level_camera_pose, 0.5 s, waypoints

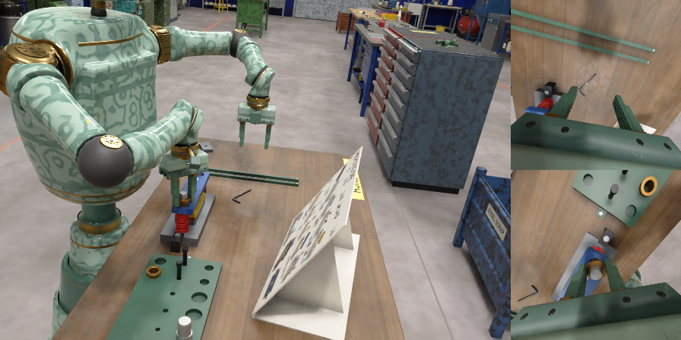R -134 546 986, 1 100 -3, -79 -1 -62, 33. L 39 499 1290, 0 100 -1, 100 0 -10, 66. Base. Camera 663, 4 42 91, 100 -9 0
R467637497501600497421499438033 L510625573500600499600500490066 B500500500

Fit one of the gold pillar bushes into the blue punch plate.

R467638496502600497421500438022 L510625572500600499600500490066
